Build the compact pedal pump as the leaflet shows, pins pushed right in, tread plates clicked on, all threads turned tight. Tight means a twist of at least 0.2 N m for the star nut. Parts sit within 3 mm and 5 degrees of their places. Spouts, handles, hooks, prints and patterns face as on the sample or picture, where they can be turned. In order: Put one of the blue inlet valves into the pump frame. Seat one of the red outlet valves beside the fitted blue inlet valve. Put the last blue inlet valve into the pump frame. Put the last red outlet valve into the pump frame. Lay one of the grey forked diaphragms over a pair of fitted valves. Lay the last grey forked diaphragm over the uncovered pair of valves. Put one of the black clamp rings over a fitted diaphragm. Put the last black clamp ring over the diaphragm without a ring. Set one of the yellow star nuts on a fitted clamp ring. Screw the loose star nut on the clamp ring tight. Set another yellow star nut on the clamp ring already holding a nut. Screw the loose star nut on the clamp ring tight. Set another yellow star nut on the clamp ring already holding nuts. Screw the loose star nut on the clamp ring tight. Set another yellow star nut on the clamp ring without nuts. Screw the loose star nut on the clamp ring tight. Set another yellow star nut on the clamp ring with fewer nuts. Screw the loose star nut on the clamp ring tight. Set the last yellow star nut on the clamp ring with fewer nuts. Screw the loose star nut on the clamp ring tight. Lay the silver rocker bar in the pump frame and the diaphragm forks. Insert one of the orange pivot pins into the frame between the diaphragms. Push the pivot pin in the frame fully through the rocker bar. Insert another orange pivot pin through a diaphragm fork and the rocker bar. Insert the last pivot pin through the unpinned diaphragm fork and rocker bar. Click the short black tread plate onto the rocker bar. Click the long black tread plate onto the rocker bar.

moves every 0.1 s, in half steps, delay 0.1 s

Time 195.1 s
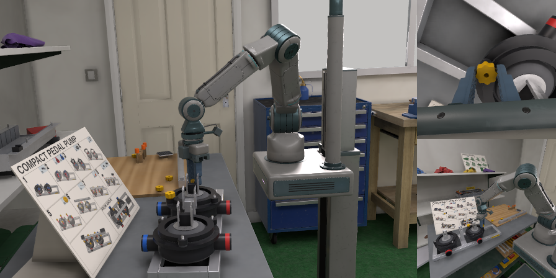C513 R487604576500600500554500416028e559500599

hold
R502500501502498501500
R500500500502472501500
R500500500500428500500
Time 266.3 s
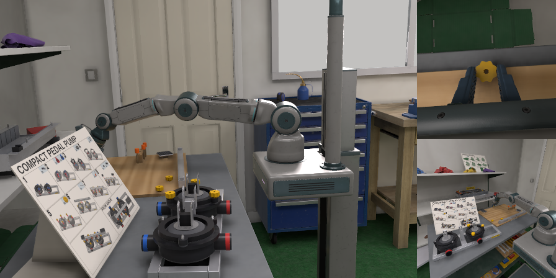C513 R364621690448585495490499599029e480554674

R535436454510482493500
R550436435512476491500
R559442422513474490500e531398446
R560448418513472487500e534416445
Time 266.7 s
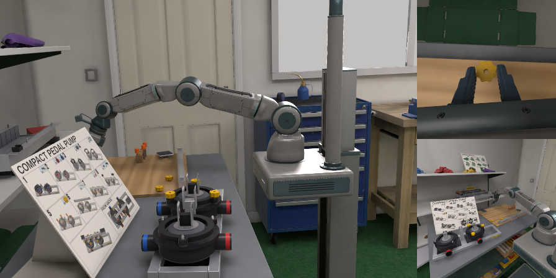C513 R372608679452588495476493597029e485534666

R563454415513470487500e536424447
R566456414513468487500
R566460414511468488500
R564462413511466488500
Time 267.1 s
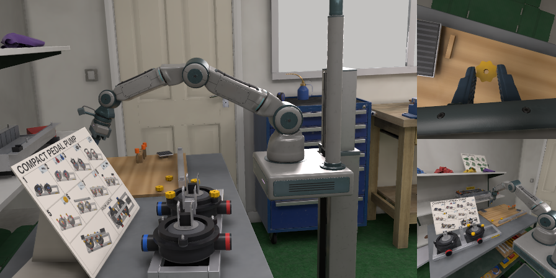C513 R385599662461592493455487589029e493519656

R565464411513464487500
R566464410511464486500
R568466411510464487500
R568468411508462486500
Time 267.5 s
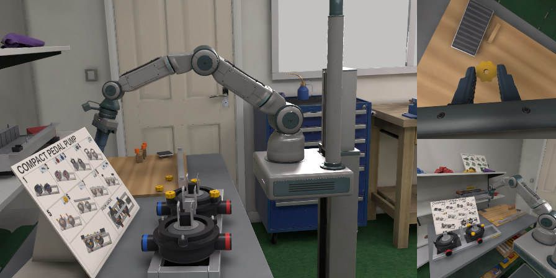C513 R399591644471595492433486573029e501510648

R568470411508460486500
R568472411507460488500
R569474409505458486500
R569474409504458488500
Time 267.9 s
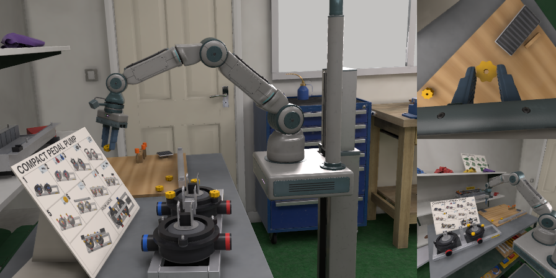C513 R413585625482598491415489551029e508504643

R568476411503458487500
R569476409503458487500
R569476409500458487500
R570478408500458487500
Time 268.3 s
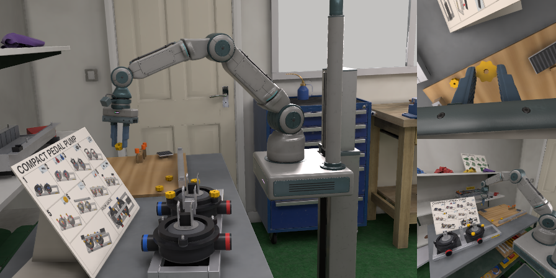C513 R427580607494599489403497522029e512501639

R569480409498456489500
R569482409497456488500
R570484408495458486500e510506467
R570484408494458488500
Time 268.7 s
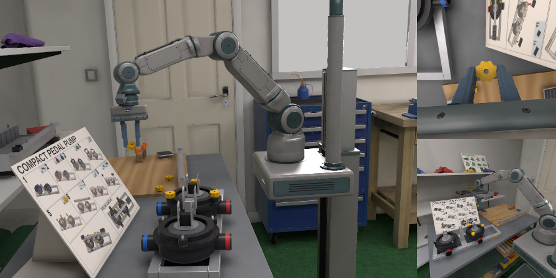C513 R441576588506599488400505492029e515501633

R572486406493458490500
R570486408491460488500
R569490409491460488500
R570492408490460490500
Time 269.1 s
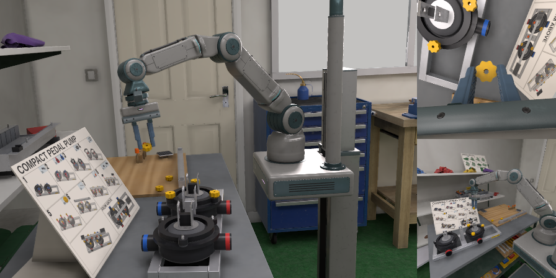C513 R456573569518597486408512463029e516503627

R570496408488460489500
R570496408487462490500
R569502407487464490500
R569504407487466490500
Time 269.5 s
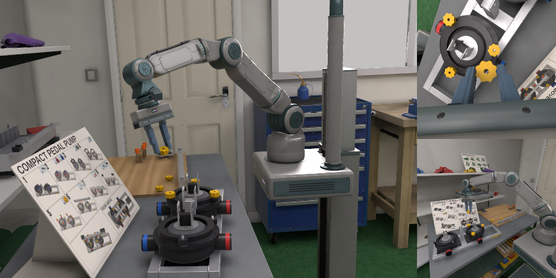C513 R470572549529595485423514437029e515509619

R569510409484466491500
R569514409484466491500
R568522411484468491500
R565532411485470493500
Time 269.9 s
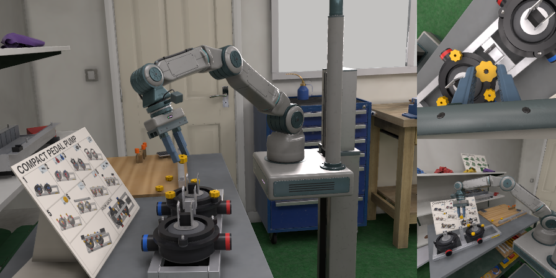C513 R484574531539591485442511420029e515518608

R560546418483472492500
R556558427483472492500
R542570444485476493500
R529572462488480496500
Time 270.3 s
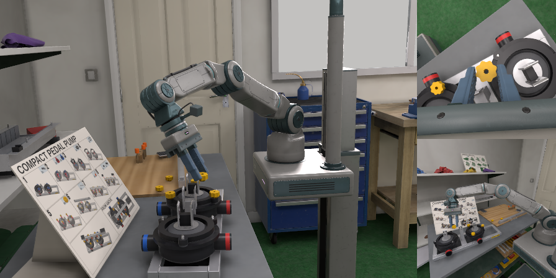C513 R497585514547587484460504408029e515530598

R515558481491486496500
R506542492494492498500
R501522498496496499500
hold
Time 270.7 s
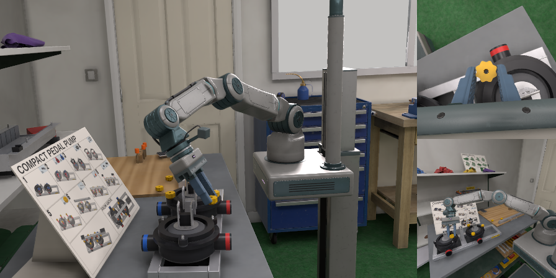C513 R500596510550585483469500405029e514536596

R499500502500500500500
hold
R500500500
R500500500
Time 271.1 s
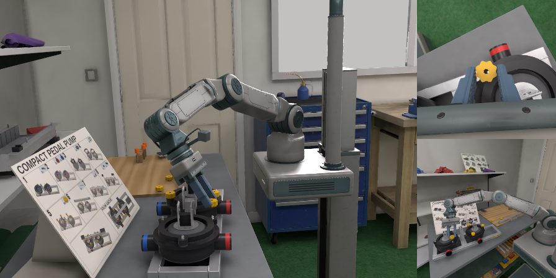C513 R500597510550585483469499405029e514536596

R501510498
R501522496501498498500
R501526496
R501524498
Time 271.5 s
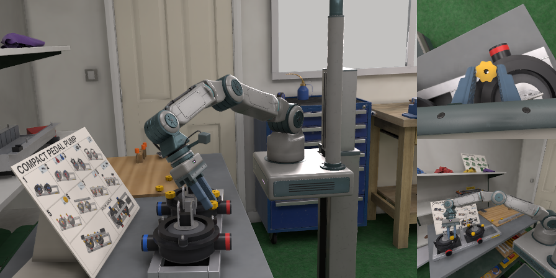C513 R500599510551584484470500405029e514539594

R502516501
R500514500
R500512500
R500508500
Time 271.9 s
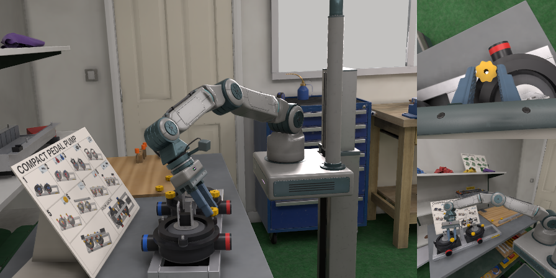C513 R500603510551584484470500405029e513540594

hold
hold
R501504498500500500510
R501504498500500500505
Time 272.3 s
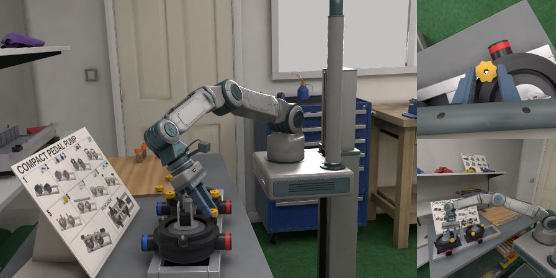C513 R500603510551584484470500405029e513540594

hold
hold
hold
hold
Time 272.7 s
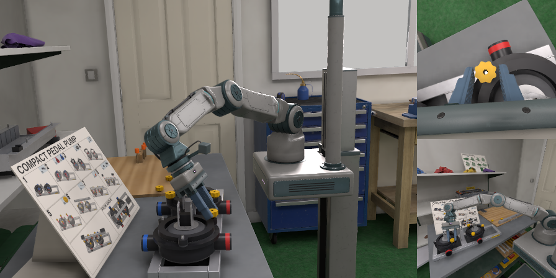C513 R500604509551584484470500405034e513540594

hold
R500500503497492508500
R500500503493482515500
R502500501489468524500
R501502498489456532500
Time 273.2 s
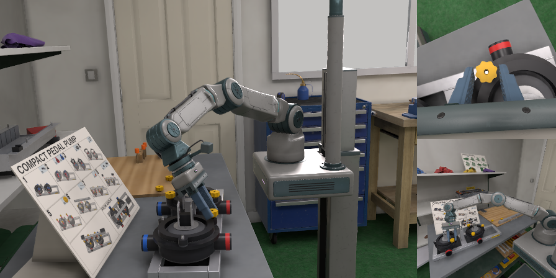C513 R500604510546587485478495403034e515537594

R500500500488444539500
R500500500488438542500
R500498500491434541500
R499498502497434540500
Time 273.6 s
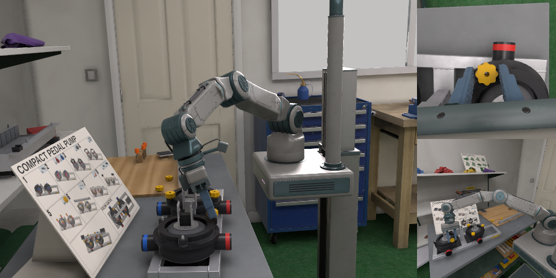C513 R500604510526596492521486403034e521531593

R500498500500440536500
R500496500503448530500
R499498502503460522500e527484491
R500500500503474515500
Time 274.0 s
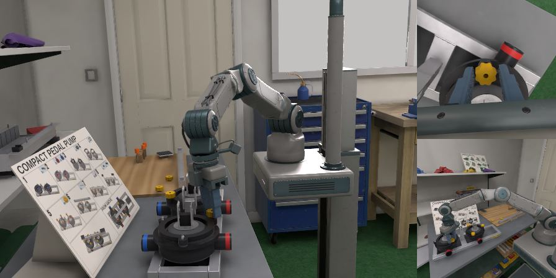C513 R500604510505600499560496420034e527526591

R500498500502486507500
R500500500500496503466
hold
hold
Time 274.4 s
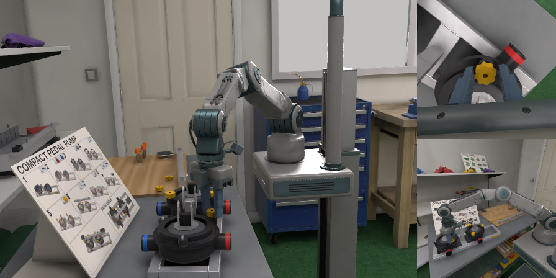C513 R500604510500600500567500426029e528526591

hold
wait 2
R500500500500546500500
R500500500498594499500
R503500500498618499500
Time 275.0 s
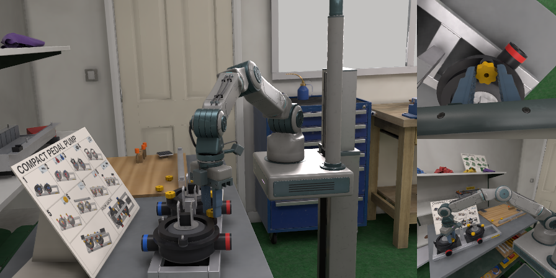C513 R499604510500600500550500413029e530525590

R503500500498618499500
R503500500498620499500
R503500500498620499500
R503500500498620499500
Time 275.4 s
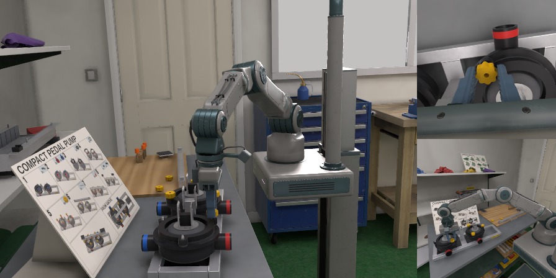C513 R499604510500600501468501405029e534525588

R504500498498618499500
R504500498498620499500
R504500498497620500500
R502500497497620500500e526496489
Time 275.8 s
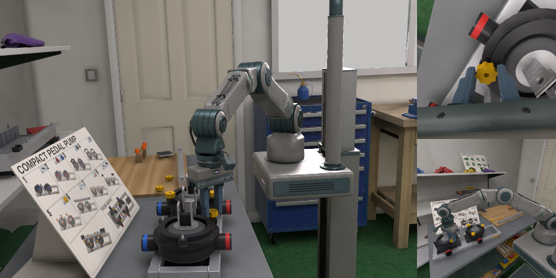C513 R499604510500600501408501461029e537525586

R502500497497618500500
R502500497497618500500
R502500497499620502500
R502500497499620502500
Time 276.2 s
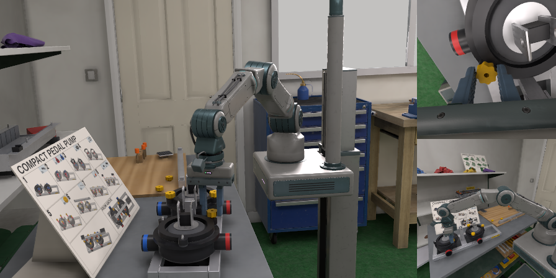C513 R499604510500600501410500543029e542525584

R504500498499620502500
R504500498499618502500
R504500498500618500500
R504502498500620500500e525510487
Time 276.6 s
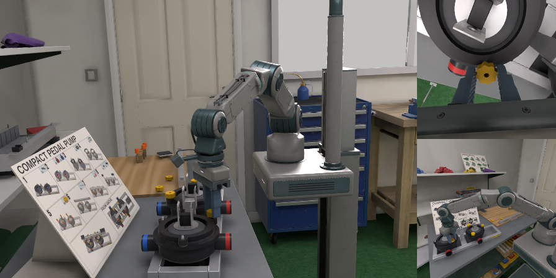C513 R499604510500600500473500596029e545526582

R504502498500620500500
R504502498500620500500
R504502498500618500500
R504502498498618499500
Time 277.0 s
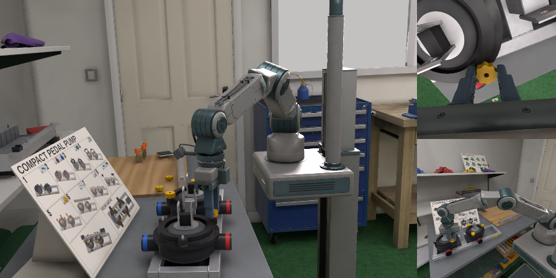C513 R499604510500600501554500584029e549528580

R506502499498618499500
R506502499500620500500
R506502499500620500500
R506502499500620500500e523516487
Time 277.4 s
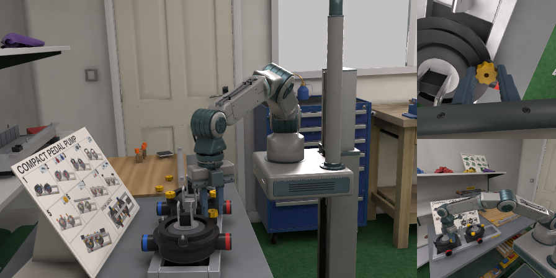C513 R499603510500600501599500515029e552529578

R506502499500612500500
R506502499500572500500
R506502499500528500500
hold
